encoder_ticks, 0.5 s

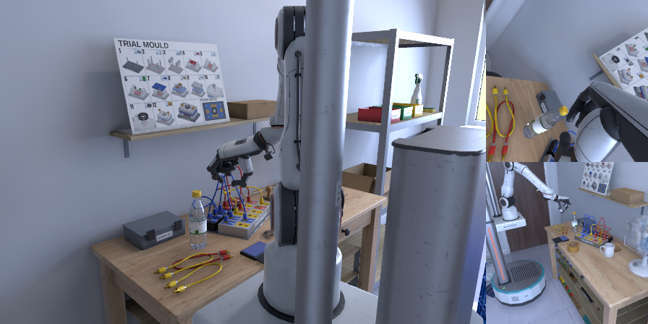R joints 49 16 115 -93 -59 62, 555 -291 258, 33 -9 -94, 82 52 24, 12, tips 25 43 154, 25 91 156, 9 62 106, -14 57 94, -30 56 85. Torso joints 554. Base. Camera -280 540 641, 65 -71 -25, -74 -68 0
2604,2227,3355,986,1374,2754,12,25,43,154,25,91,156,9,62,106,-14,57,94,-30,56,85,554,0,0,2048

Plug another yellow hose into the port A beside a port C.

2564,2165,3450,989,1344,3001,13,25,42,154,25,91,156,9,62,106,-14,57,94,-29,56,85,554,0,0,2048
